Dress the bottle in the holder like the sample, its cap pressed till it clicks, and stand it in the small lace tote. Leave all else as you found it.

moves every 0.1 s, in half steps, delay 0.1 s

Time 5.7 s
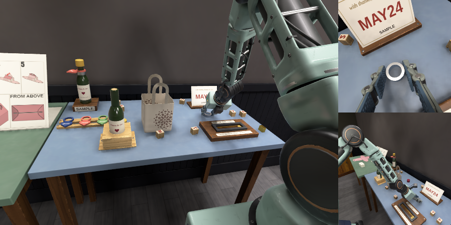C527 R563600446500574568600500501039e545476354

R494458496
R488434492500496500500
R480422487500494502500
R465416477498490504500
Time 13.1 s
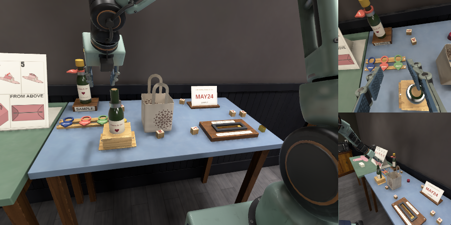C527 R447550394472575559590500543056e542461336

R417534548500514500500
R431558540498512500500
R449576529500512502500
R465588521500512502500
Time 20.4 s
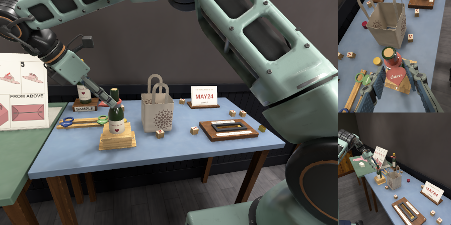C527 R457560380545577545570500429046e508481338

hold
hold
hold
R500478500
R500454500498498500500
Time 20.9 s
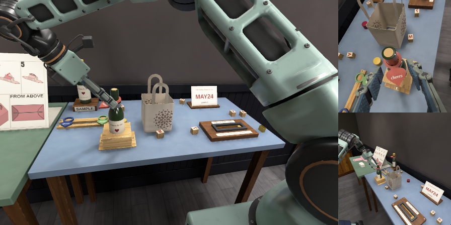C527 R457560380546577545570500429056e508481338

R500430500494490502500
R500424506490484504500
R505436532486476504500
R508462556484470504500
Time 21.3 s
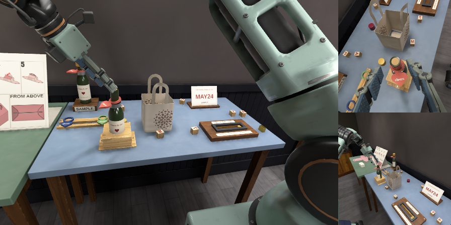C527 R457544382538581544578497438056e515473336

R510484578482468507500
R510500584482468507500
R508520580482468507500
R506536570482468507500e539522549
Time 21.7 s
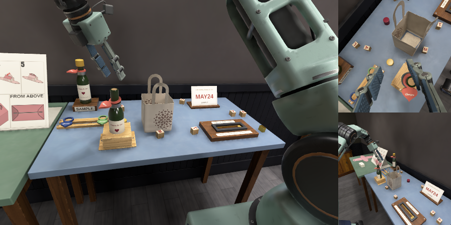C527 R459544399525589539591493459056e525474343

R506552560482466507500
R505566550482466507500
R503576540482468507500
R503582536482468507500
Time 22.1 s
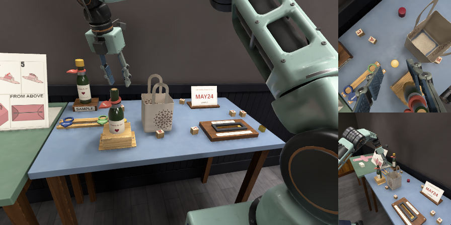C527 R460558410512595529598493483056e532481354

R503588534482468509500
R503584530482470509500
R505576526486474506500
R503564520488480504500
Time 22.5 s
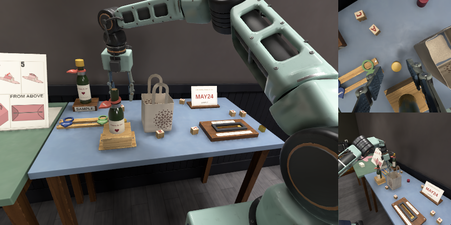C527 R461574416502598519600497504056e536489362

R500554514492484504500
R500546510494488502500
R502538506496494502500
R500534504498496500500
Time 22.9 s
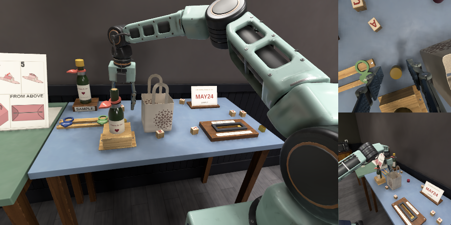C527 R461587419498599512599500516056e537499367

R500520502500498500500
hold
hold
hold
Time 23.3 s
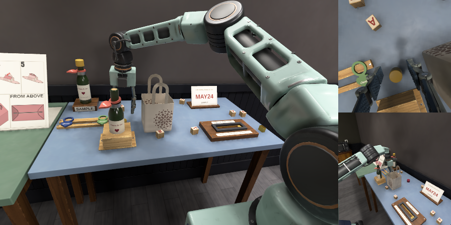C527 R461589419498599512599500517056e537501368

R498506486500500500488
R495512474
R495520476
R498524484
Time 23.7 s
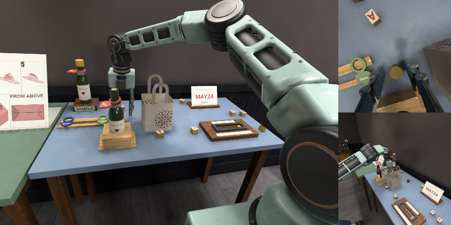C527 R461591416498599512599500517044e537500368

R498528492
R500528498
R500528500
R500524500
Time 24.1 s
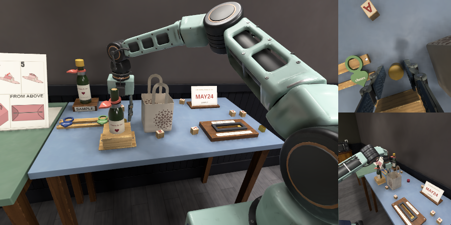C527 R461598414498599512599500517044e537502368

R500514500
hold
R500500500
R500500500500500500480
hold
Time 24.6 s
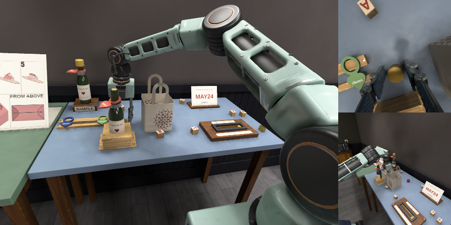C527 R461600414498599512599500517044e537503369

hold
hold
hold
hold
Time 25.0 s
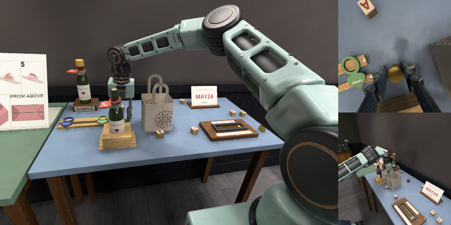C527 R461600414498599512599500517033e537503369

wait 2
R500480500
R500460500
R500440496
R502426492500498500500
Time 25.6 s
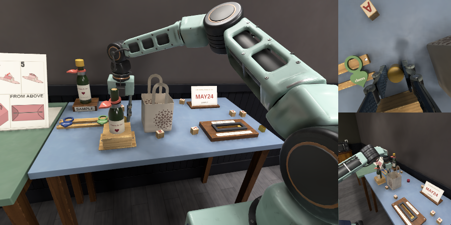C527 R461594414498599512599500517033e538499367

R502412486500496500500
R501404482500496500500
R503404482500496498500
R503400480498494498500
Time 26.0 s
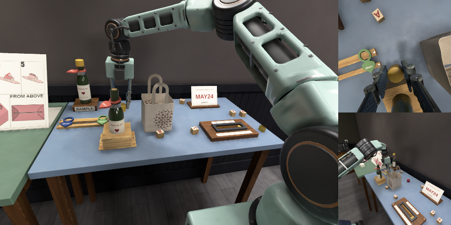C527 R461574411497599512598500519033e540489363

R503400478498494500500
R503402478500494500500e509468480
R503402476500494500500
R505408470500494498500
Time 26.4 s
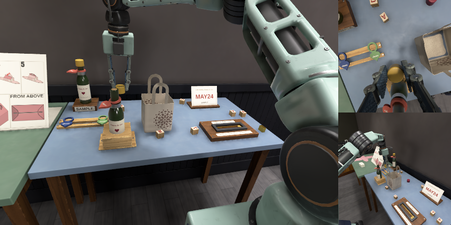C527 R461555407497599512597500523033e542483359

R507424452500494500500
R508448436500494500500
R510482430
R508512430498496498500
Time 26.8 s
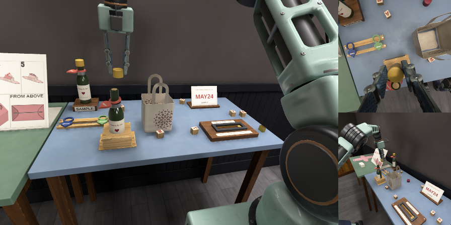C527 R463538396496599513596500528033e547472351

R506524440
R505520454498498500500
R505518466498498500500
R503516472
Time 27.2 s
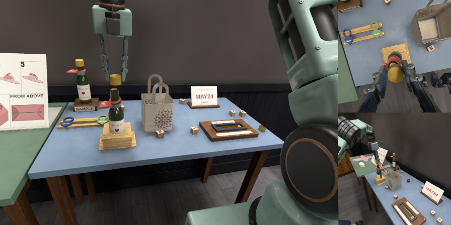C527 R464542384497599512596500529033e550469348

R502508484
hold
hold
R494502514
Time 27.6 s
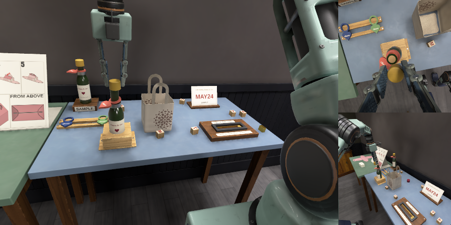C527 R465544381496599511595500530033e551468347

R491504526
R489506530
R491506526
R494508516
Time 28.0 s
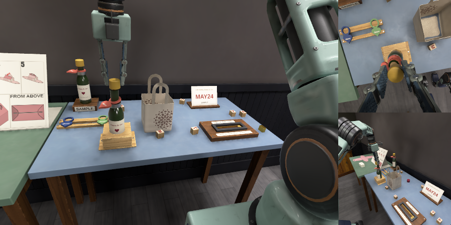C527 R463545386497599511595500530033e548471350

R496510506
R498510500
R498510498
R500510498
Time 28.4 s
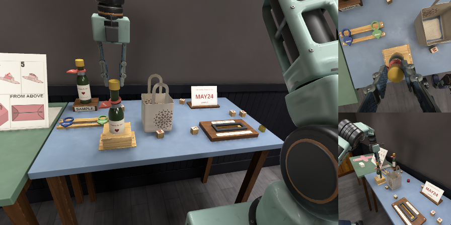C527 R462547387497599511595500530033e548472351

R500510498
R500508500
hold
R500500500
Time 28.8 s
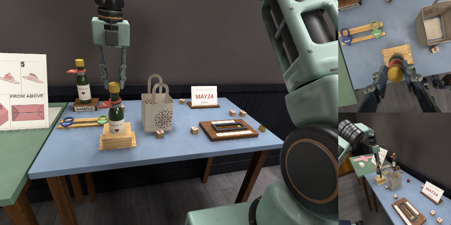C527 R462549387497599511595500530033e548472351

hold
R500500500
R500506500
R500514500
R500516500
R500516500
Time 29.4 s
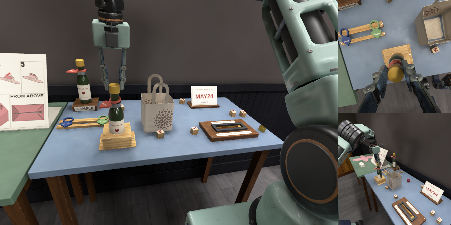C527 R462550387497599511595500530033e548473351

R500514500
R500514500
R500516502
R500520502
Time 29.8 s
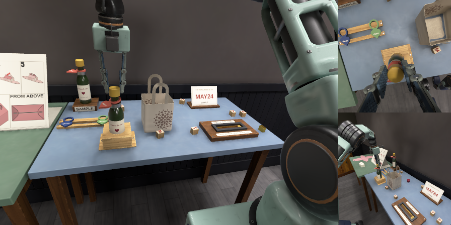C527 R462552387496599511595500530033e548473352

R500522502
R500524502
hold
hold
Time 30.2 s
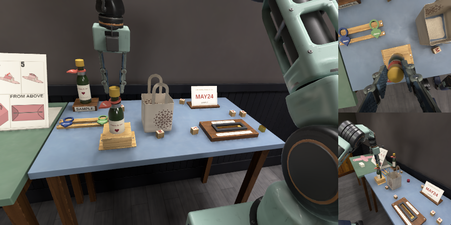C527 R462552387496599511595500530033e547473352

R500528502
R500532502
R500534502
R500536502
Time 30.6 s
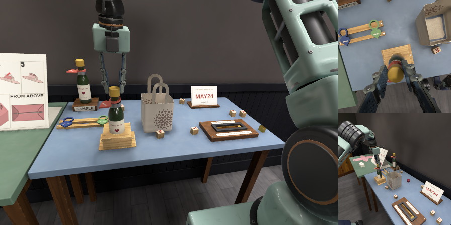C527 R462553387496599512595500530033e547473352

hold
hold
R500524500
hold
R500520502
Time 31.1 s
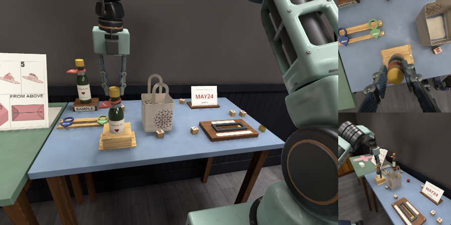C527 R462554387496599512595500530032e547474352

R500508502
R500492500
R502476500
R500456500
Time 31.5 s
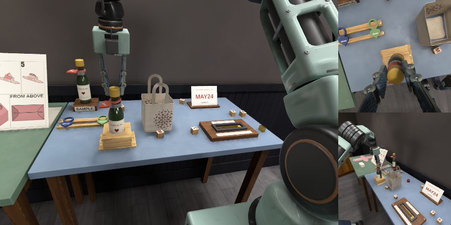C527 R462553387497599511595500530032e547473352

R500440500
R500428498e502488490
R502414498e500488486
R504406504
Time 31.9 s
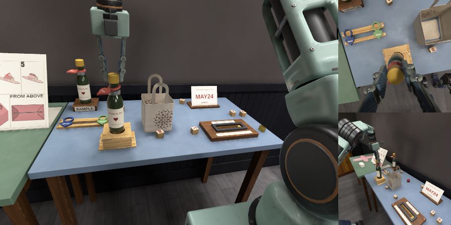C527 R462538387496599511595500530032e547470349

R511402518500502500500
R519408535500506500500
R534436563500510500500
R548470585500512500500
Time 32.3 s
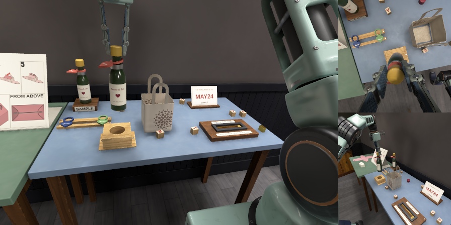C527 R465520392496599511596500527032e545469347

R563490590502512500500
R572496580502512500500
R580496562502510500500
R581498550502508500500
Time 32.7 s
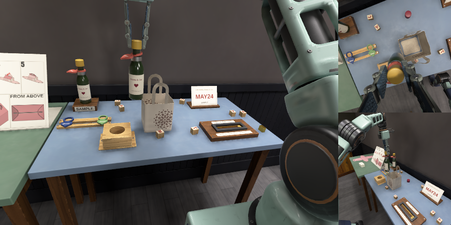C527 R481518412497599511598500518032e550472351

R573496534
R557496524500504500500
R544496517
R532498513
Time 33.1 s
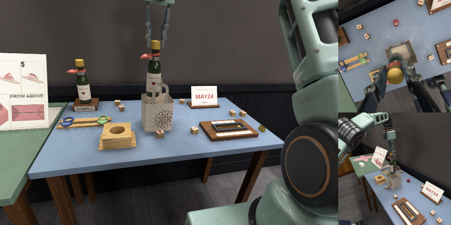C527 R495518418498599512599501515032e558471351

R518496505
hold
hold
hold
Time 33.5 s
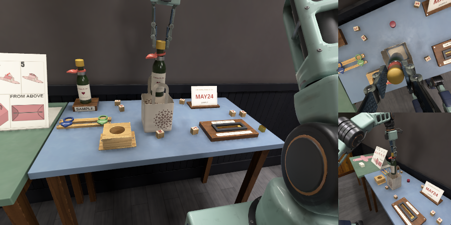C527 R497518419498599512599501515032e559471351

R500516500
R500536500
R500554500
R500564498
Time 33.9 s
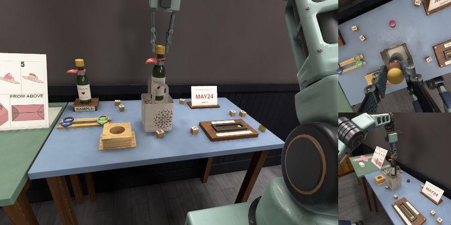C527 R497526419498599512599500515032e562471351

R500574500
R500582500
R500578500500502500500e516520518
R500566498
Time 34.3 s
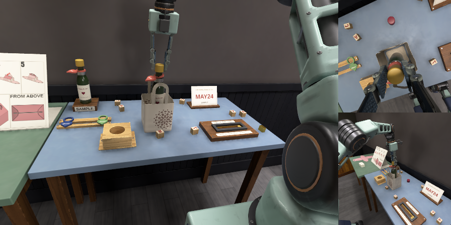C527 R497542419498599512599500514032e565473353

R498552498
R500538500
R500524500
R500516500
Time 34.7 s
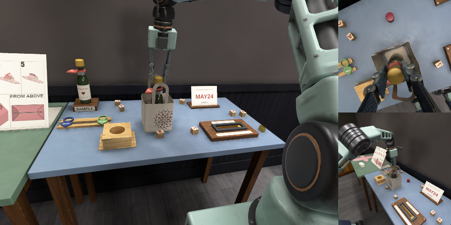C527 R497553419498599512599500514032e567477356

R500512498
R500510498
R500504500
R500502500
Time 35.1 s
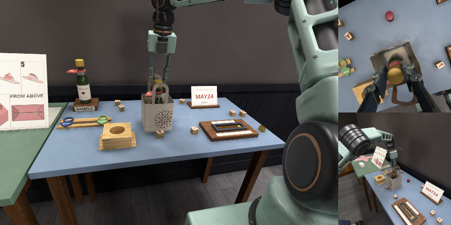C527 R497556419498599512599500514032e567477356

hold
hold
R500498500
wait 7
R500500500500500500527
hold
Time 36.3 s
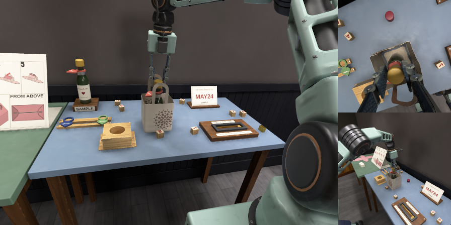C527 R497556419498599512599500514033e567477356

hold
hold
hold
hold
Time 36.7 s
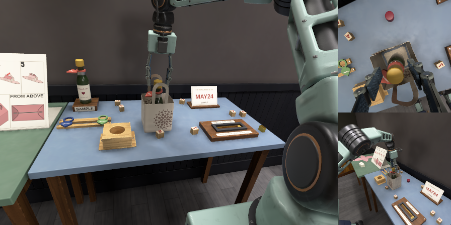C527 R497556419498599512599500514060e567477356

R500496500
R502482498
R502466494500500500510
R502446488
R503430480
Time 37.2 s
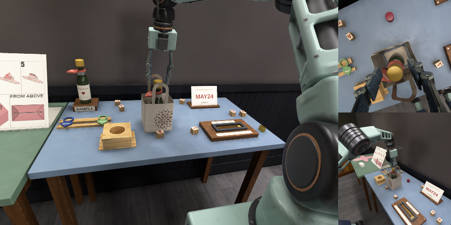C527 R497550418498599512599500514064e567475354

R505422464
R507424452
R509436452
R507446460
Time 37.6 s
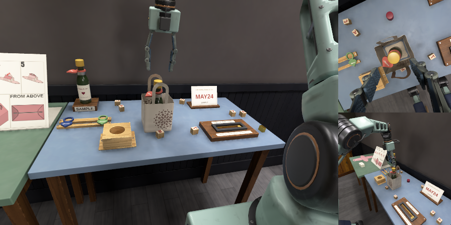C527 R498536411498599512599500514070e568469348

R505462470
R503476480498498500500
R502488490
hold
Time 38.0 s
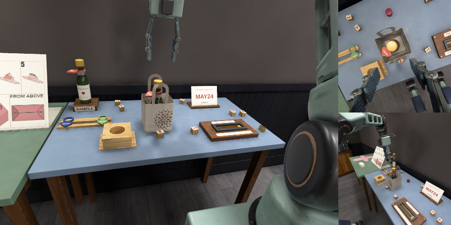C527 R499526404498599512599500514070e570464342

hold
hold
hold
hold
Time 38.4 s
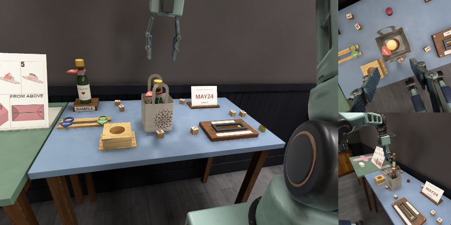C527 R499526404498599512599500514070e569464342

hold
hold
hold
hold
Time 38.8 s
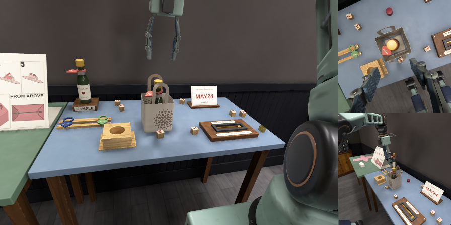C527 R499526404498599512599500514070e569464342

done
